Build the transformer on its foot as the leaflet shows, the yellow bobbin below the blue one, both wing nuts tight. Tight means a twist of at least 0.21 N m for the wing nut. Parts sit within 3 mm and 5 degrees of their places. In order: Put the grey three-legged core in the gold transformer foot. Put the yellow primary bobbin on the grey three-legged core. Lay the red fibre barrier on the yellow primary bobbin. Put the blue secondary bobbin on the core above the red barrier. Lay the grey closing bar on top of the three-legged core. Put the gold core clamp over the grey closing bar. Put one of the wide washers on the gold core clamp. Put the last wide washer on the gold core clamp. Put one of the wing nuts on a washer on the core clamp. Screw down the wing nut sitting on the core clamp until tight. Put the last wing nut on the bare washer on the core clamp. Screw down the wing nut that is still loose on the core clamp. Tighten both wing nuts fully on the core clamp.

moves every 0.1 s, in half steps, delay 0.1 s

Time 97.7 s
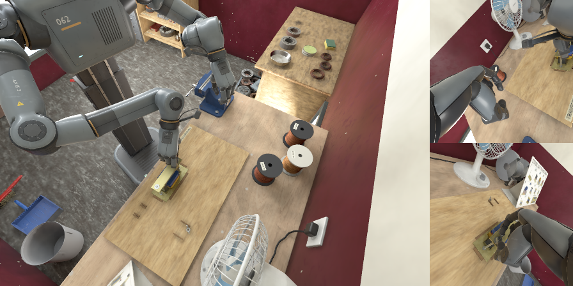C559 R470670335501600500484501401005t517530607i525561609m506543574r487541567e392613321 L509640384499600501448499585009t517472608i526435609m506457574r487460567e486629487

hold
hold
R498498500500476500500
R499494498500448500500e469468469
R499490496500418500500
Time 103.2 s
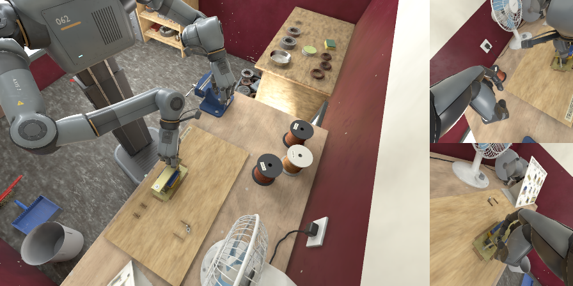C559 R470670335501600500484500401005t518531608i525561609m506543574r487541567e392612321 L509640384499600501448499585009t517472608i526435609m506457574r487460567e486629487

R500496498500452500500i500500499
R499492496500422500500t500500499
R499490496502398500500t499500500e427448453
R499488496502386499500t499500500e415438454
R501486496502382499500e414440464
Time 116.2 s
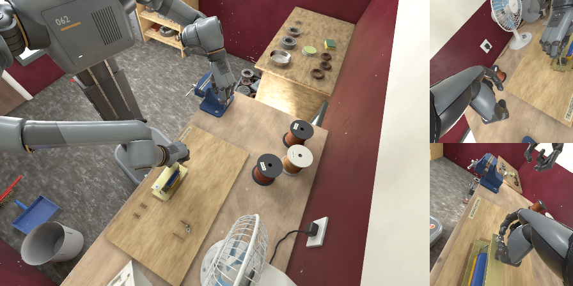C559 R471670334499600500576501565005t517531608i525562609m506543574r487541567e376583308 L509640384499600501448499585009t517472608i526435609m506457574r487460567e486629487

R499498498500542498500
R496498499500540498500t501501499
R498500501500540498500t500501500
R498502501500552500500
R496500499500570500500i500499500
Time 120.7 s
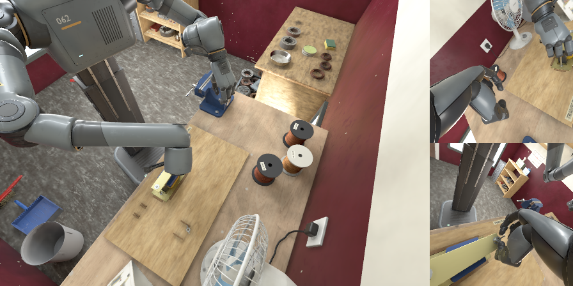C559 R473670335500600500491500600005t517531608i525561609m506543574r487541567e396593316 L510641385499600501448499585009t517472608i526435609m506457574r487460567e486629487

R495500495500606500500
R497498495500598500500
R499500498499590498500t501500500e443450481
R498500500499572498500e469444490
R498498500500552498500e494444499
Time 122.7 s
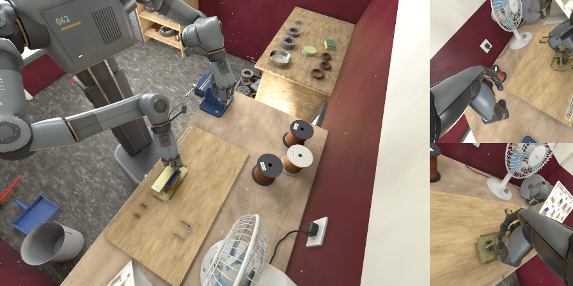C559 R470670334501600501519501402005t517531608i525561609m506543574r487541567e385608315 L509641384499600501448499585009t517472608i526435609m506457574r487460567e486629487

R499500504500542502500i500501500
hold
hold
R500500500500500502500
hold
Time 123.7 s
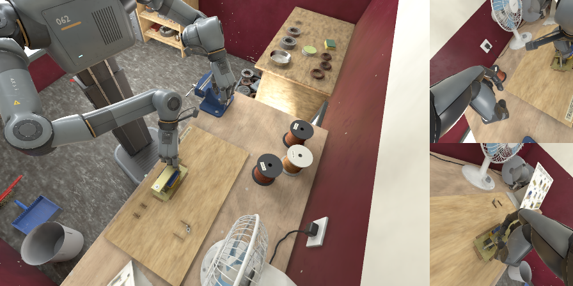C559 R470670335500600500500500400004t518532607i525561609m506543574r487541567e390610319 L509640384499600501448499585009t517472608i526435609m506457574r487460567e486629487

R499488496500384500500t499500500e417436452
R501486496502382500500e415440462
R503488497502382499500e423440472
R503490497502382499500e441438481
R502490499502394499500e470434488
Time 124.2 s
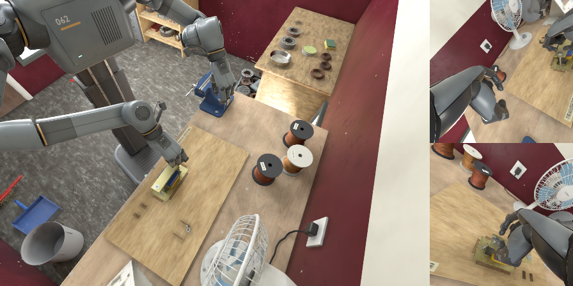C559 R470667334499600500586501448004t517532607i525561609m506543574r487541567e370595308 L509640384499600501448499585009t517472608i526435609m506457574r487460567e486629487

R504494499502410499500e501432494
R504498499502418499500
R504498499502432499500
R505496497500448500500e543438511
R504496499500454500500e532482506
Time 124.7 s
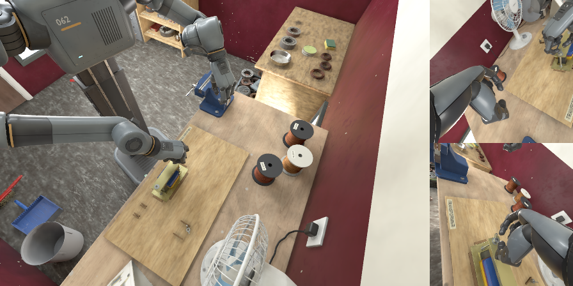C559 R471666334500600500596500529004t517532607i525561609m506543574r487541567e371576307 L509640384499600501448499585009t517472608i526435609m506457574r487460567e486629487

R502498500500454500500e511530499
R500500502502450500500e501558496
R500502502500434502500e508584502
R501498502500416502500
R503502503502402500500
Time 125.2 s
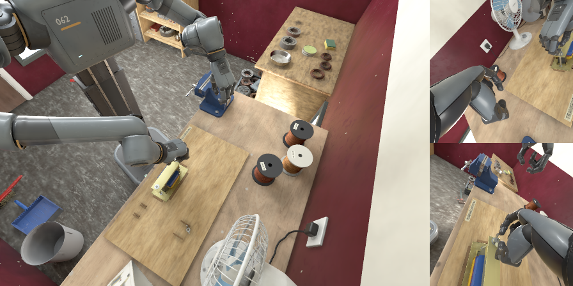C559 R472666334500600500571500570004t517532607i525561609m506543574r487541567e375584308 L509640384499600501448499585009t517472608i526435609m506457574r487460567e486629487

R505504505500390500500
R502510507500394502500
R501514504500416502500
R500516500500456502500
R499514498498508501500e500500500
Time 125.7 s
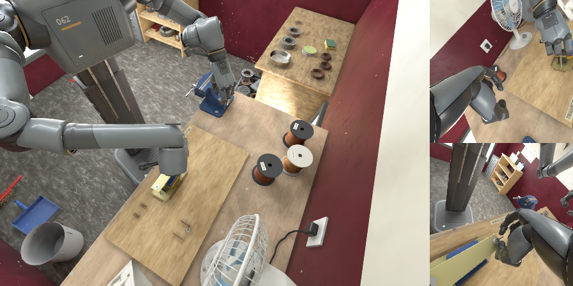C559 R472668335500600501489499599004t517532607i525561609m506543574r487541567e395595316 L510641384499600501448499585009t517472608i526435609m506457574r487460567e486629487

R497510495498556501500e453492476
R496504493498594500500e420482459
R495502495498608500500
R497500495500604500500
R499500498500596498500t501499501e443442479
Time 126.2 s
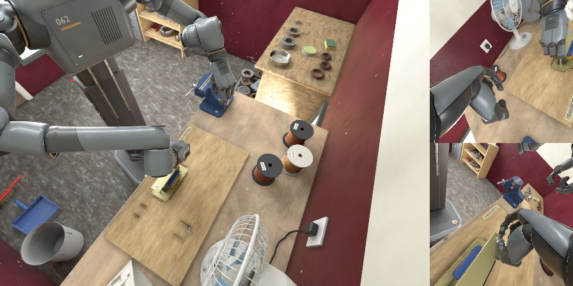C559 R472670334499600499542501591004t517532607i525562609m506543574r487541567e382593310 L509640384499600501448499585009t517472608i526435609m506457574r487460567e486629487

R500500500500578498500e476416488
R498498500501556496500e499420498
R499500498500546498500e503436503
R499498498500542498500t501500500
R498498500500542500500
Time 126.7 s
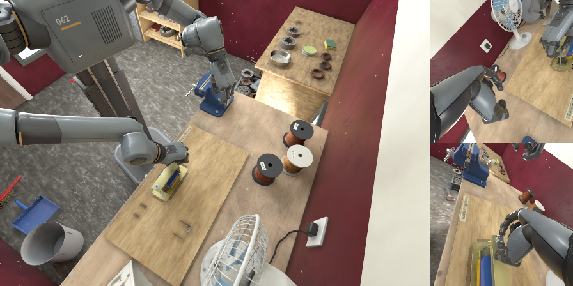C559 R471670334499600500589501546005t517531608i525561609m506543574r487541567e376575308 L509641384499600501448499585009t517472608i526435609m506457574r487460567e486629487

R496500501502550500500
R496502501500566498500
R496500499500580498500
R498500500499594498500e486576507
R498500501498608500500t500501499i500500499
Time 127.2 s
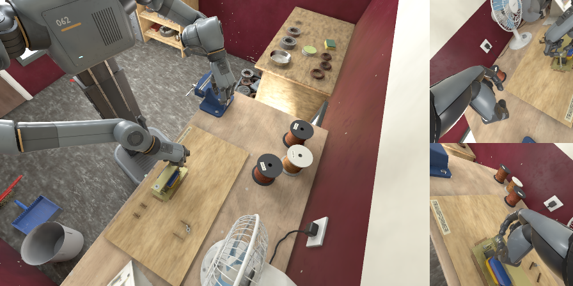C559 R471670334499600501600501494005t517531608i525562609m506543574r487541567e367589307 L509640384499600501448499585009t517472608i526435609m506457574r487460567e486629486

R498500501498616500500e547558518
R498500501500618500500
R500498500498618500500
R499500504498618500500i500499500e583556546
R499500506498602501500
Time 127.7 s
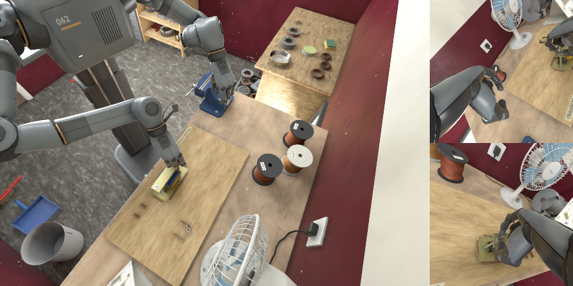C559 R470670334501600501544501410005t517531607i525562608m506543574r487541567e380606313 L509640384499600501448499585009t517472608i526435609m506457574r487460567e486629487

R499500506499578504500
R499500504500548502500t501501500
R500500502500520502500
Ri500499500
hold
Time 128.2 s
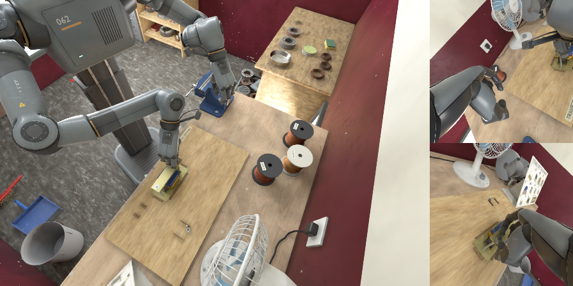C559 R470670335501600500484500401005t517531607i525562609m506543574r487541567e392614322 L509640384499600501448499585009t517472608i526435609m506457574r487460567e486629487

hold
R500498502t501500500i500501500
R500490500t501496500i501504500
R499480496500496500500
R503472480500484500500t500496500i500503500
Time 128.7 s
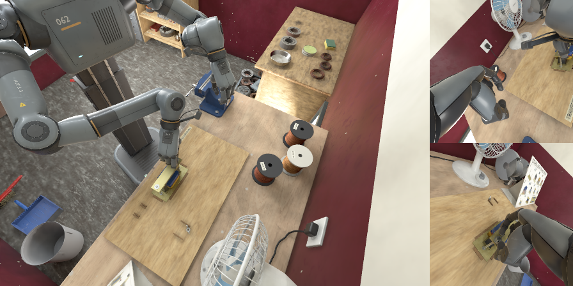C559 R470669335500600500484500401006t518530608i525563609m506543574r487541567e392614322 L509641384499600501448499585009t517472608i526435609m506457574r487460567e486629487

R509472463500470500500i500501500e479462470
R514478444500456500500t499500500e468456465
R517488432500448500500e454456463
R517492426500442500500
R517494424500440498500
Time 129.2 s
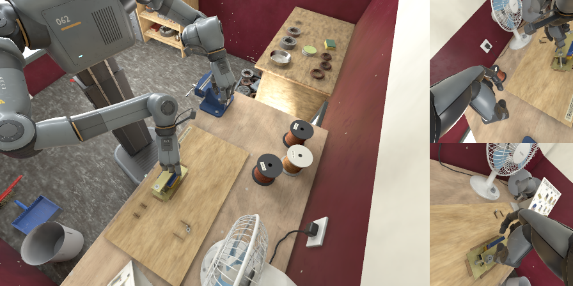C559 R473664324500600500515500401011t517527607i526566609m506543574r487541567e385605314 L509640384499600501448499585009t517472608i526435609m506457574r487460567e486629487

R517498424500438498500
R517500424500438498500
R520502422500440498500
R519504424500440498500e476472490
R519508424500438498500
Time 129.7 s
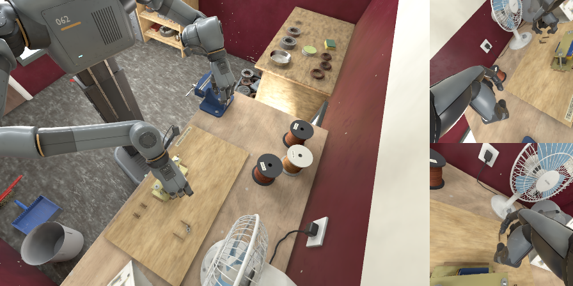C559 R478663304500600500566500425011t517527607i526566609m506543574r487541567e373597309 L509640384499600501448499585009t517472608i526435609m506457574r487460567e486629487

R517510424500440498500
R516514428500444498500
R518516430500446498500
R516528438500452498500
R514542444499458498500
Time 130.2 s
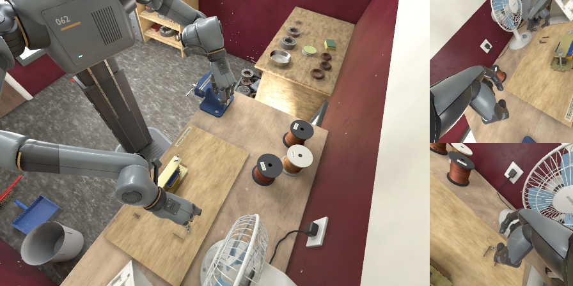C559 R483667284500600501595500470011t517527607i526566609m506543574r487541567e375591308 L509640384499600501448499585009t517472608i526435609m506457574r487460567e486629487

R512554460499468498500
R507562481499482498500
R500558494500492500500
R499540498
R500520500
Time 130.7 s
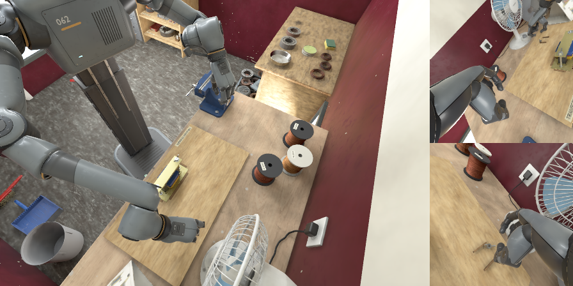C559 R486679275502600501600498494011t517527607i526566609m506543574r487541567e387601314 L509641384499600501448499585009t517472608i526435609m506457574r487460567e486629487

R500508500498500500500
hold
hold
hold
R500504500
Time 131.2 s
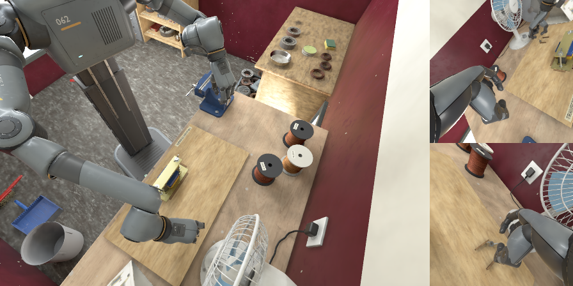C559 R486683275502600500600498494011t517527607i526566609m506543574r487541567e389603315 L509640384499600501448499585009t517472608i526435609m506457574r487460567e486629487

R500510502
R500518502
R500526502
R500534502
R500536500
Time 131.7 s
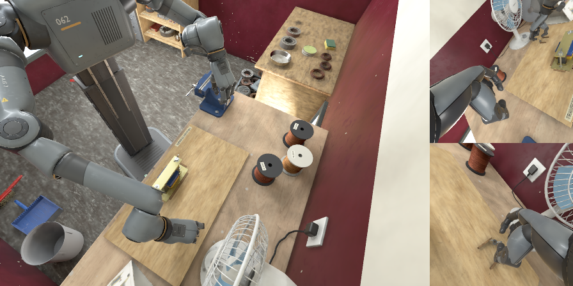C559 R485688275502600500600498494011t517527607i526566609m506543574r487541567e390605317 L509640384499600501448499585009t517472608i526435609m506457574r487460567e486629487

R500528500
R500518500
R500508500
hold
R500500500
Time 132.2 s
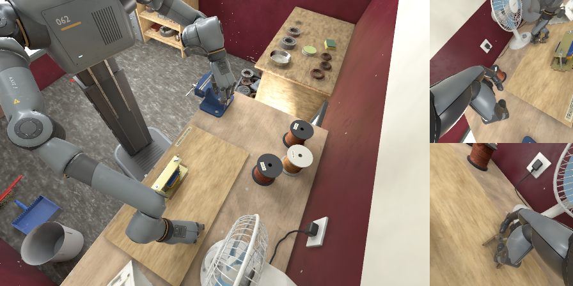C559 R486694275502600500600498494011t517527607i526566609m506543574r487541567e394609320 L509640384499600501448499585009t517472608i526435609m506457574r487460567e486629487

hold
Rt500503500i500497500
Rt500505500i499495500
hold
Ri499495500
Ri499495500
Rt500501500i499495500
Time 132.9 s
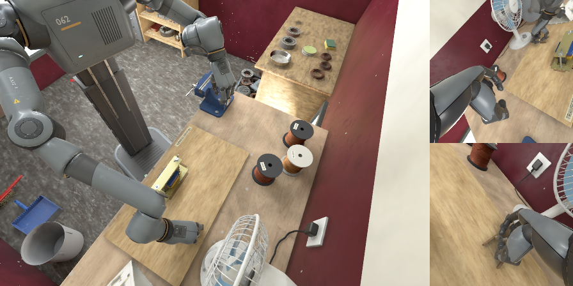C559 R486694275502600500600498494003t517532608i525560609m506543574r487541567e394609321 L509640384499600501448499585009t517472608i526435609m506457574r487460567e486629487

Rt500502500i500499500
Rt501500499i500499499
Rt501503498i500496497m500500498r500500498
Rt501506497i499493496m500500497r500500497
hold
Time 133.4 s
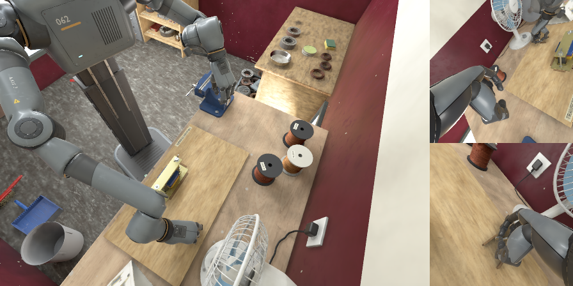C559 R486694275502600500600498494001t517532607i525557609m506544574r487541566e394609321 L509640384499600501448499585009t517472608i526435609m506457574r487460567e486629487

Rt501507498i499493497m500500497r500500497
Rm500500497r500500497
Rm500500497
Ri499492496m500500497r500500497
hold
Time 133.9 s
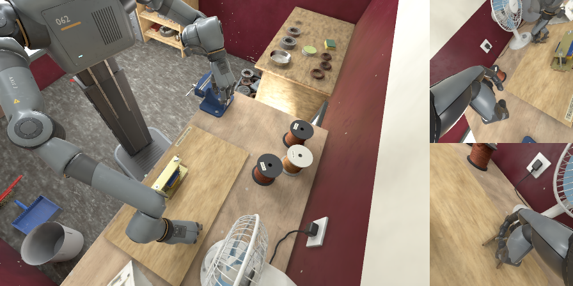C559 R486694275502600500600498494000t517533607i525556609m506544569r487541561e394609321 L509640384499600501448499585009t517472608i526435609m506457574r487460567e486629487

R500498500m500500497r500501497
R500494500
R500488500t502508497m500500497r500501498
R500480498e491480487
R500470500e484474483
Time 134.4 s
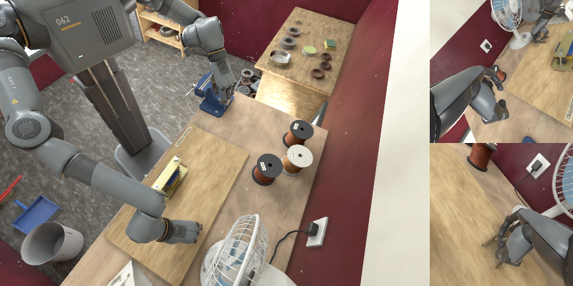C559 R486692275502600500600498494000t517533607i525556609m506544565r487542558e393609320 L509640384499600501448499585009t517472608i526435609m506457574r487460567e486629487

R498456501m500501499r500501499
R495436505
R491416510500502500500
R475410527500504500500
R457414547500504500500e414422464
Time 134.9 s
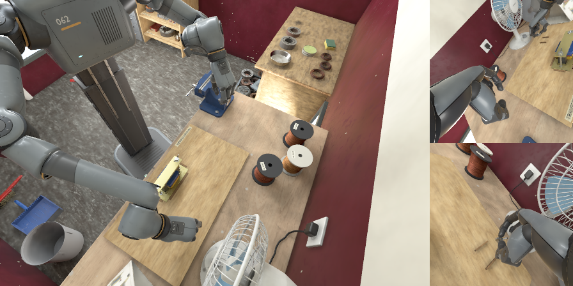C559 R485678276502600500600498493000t517533607i525556609m506545563r486543557e385599312 L509641384499600501448499585009t517472608i526435609m506457574r487460567e486629487

R439440569502506500500
R427464583502508500500
R424484588502506500500
R427494585502506500500
R439504571502506500500
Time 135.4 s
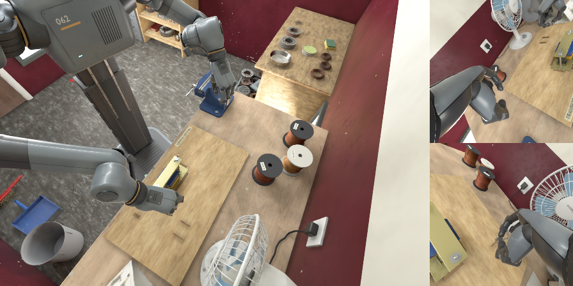C559 R468663294502600499599498488000t517533607i525556610m506545563r486543556e360584306 L509640384499600501448499585009t517472608i526435609m506457574r487460567e486629487

R451510556502504500500
R470516536502502500500
R487518517
R497514505
hold
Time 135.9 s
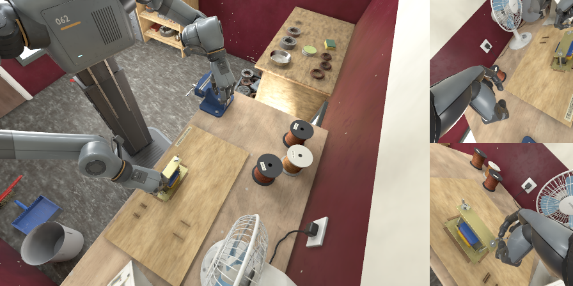C559 R457666307502600500599498484000t517533607i525556610m506545563r486543556e348586307 L509640384499600501448499585009t517472608i526435609m506457574r487460567e486629487

hold
hold
hold
R498502500504500499500
R498504500506500500500
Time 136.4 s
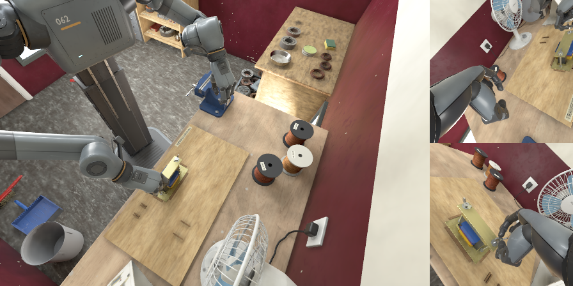C559 R457666307502600500599498484000t517533607i525556610m506545563r486543556e348586307 L509640384499600501448499585009t517472608i526435609m506457574r487460567e486629487

R498508500506502500500
R500508500504500499500
R500510500
R500510500
R500510500
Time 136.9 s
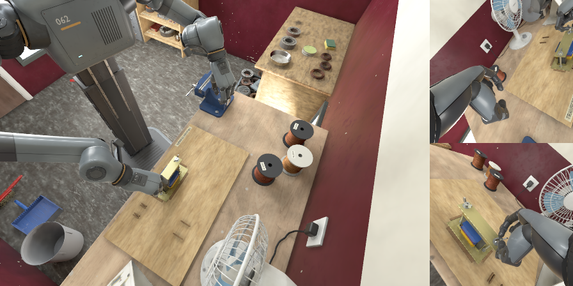C559 R457669307502600505599498484000t517533607i525556610m506545563r486543556e348587307 L509640384499600501448499585009t517472608i526435609m506457574r487460567e486629487

R500510500
R500508502
R498506501
R498506501
hold
hold
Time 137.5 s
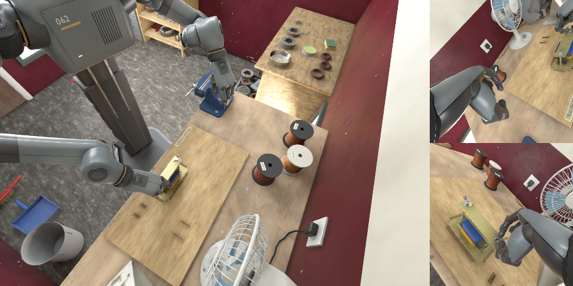C559 R457670307503600505599498484000t517534607i525556610m506545563r486543556e349588307 L509640384499600501448499585009t517472608i526435609m506457574r487460567e486629487

R498504501502500500500
R498498501504500501500
R498492501506500501500
R498484501
R498478501502500500500
R500478502t501506497i499491493
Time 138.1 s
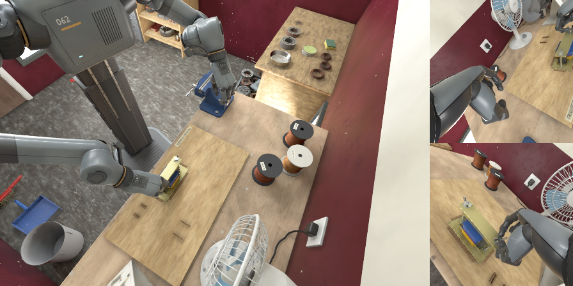C559 R457670307502600508599499484000t517534608i525557610m506545563r486543556e349587307 L510641384499600501448499585009t517472608i526435609m506457574r487460567e486629487

Rt501505498i500494497
Rt500504499
Rt499501502i500500503m500499512r500497510
Rt500502502
Rt500503502
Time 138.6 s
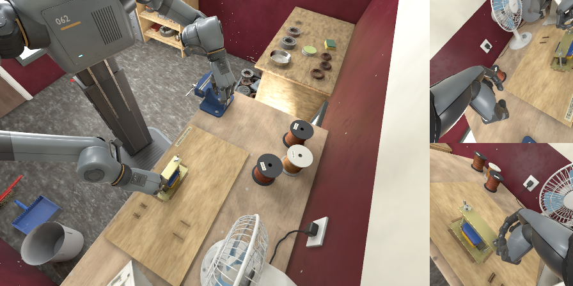C559 R457667307502600508599499484000t517539606i524550607m506544566r487542558e348585307 L509640384499600501448499585009t517472608i526435609m506457574r487460567e486629487

Rt501501499i500499499
Rt501502498i500497498m500500499
R498500500491500502500t500499499i500500499m500500499e500498500
R498500500484500504500t500495500i501506500
R498500500489500503500t500492501i501510500m500500501
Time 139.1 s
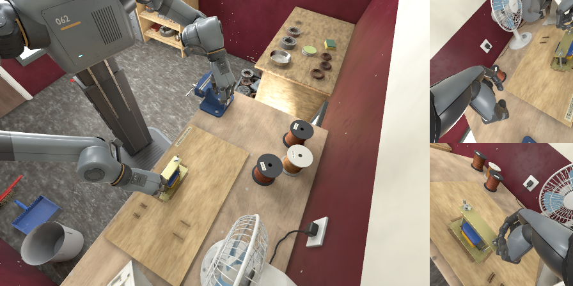C559 R457667307501600506599500484000t517539607i524551609m506543574r487540566e348585307 L509640384499600501448499585009t517472608i526435609m506457574r487460567e486629487

R500504502t500493500i501509500
R500506502
R500508500
R500510500
R498510501500504500500
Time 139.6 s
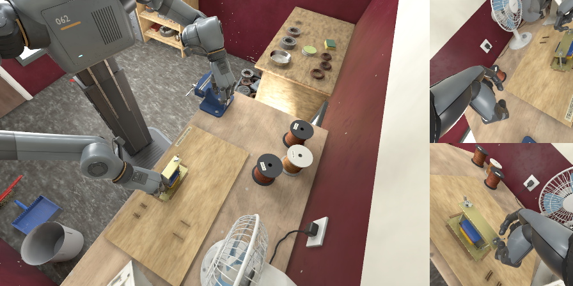C559 R456668307500600501599500484004t517531607i525561609m506543575r487540566e349586307 L509640384499600501448499585009t517472608i526435609m506457574r487460567e486629487

R498506501500520500500
R498502500500538500500
R498500501500562500500
R498500501498582500500e514542503
R499500504498590500500
